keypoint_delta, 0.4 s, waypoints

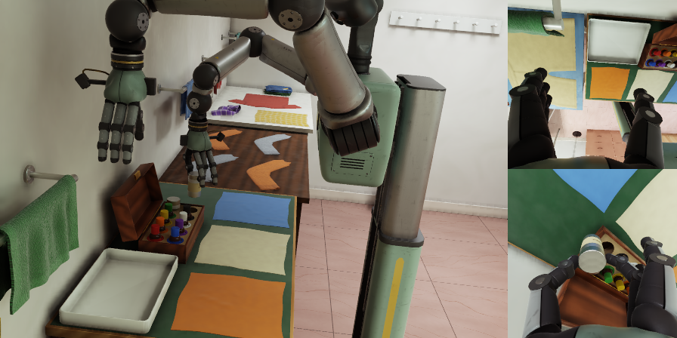R -140 577 1569, -1 100 0, 62 0 -79, 36, tips 0 -28 145, 23 78 145, 0 26 146, -23 77 145. L -223 310 990, 0 100 0, 9 0 100, 126, tips 0 76 145, 23 -74 147, 0 -74 147, -23 -74 147. Base. Camera 733, 3 33 94, 100 -8 0

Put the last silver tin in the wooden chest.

R495509454511501487492500510t500514496i500500500m500479493r500500500 L500500500500500499500500499 B500500500
